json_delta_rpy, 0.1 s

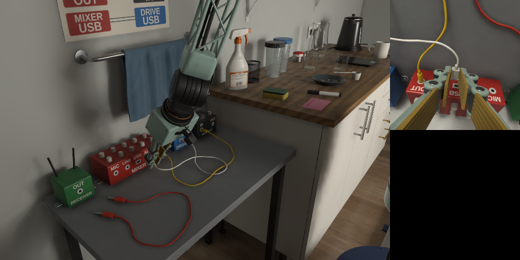R 535 -741 73, -2 -55 -84, 100 -2 -2, 15. Camera 1062 -55 584, -66 -62 -43, -67 74 -3

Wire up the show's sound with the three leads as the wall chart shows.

{"arm": {"position": {"x": 2.0, "y": -6.0, "z": -2.5}, "grip": 0.00}}
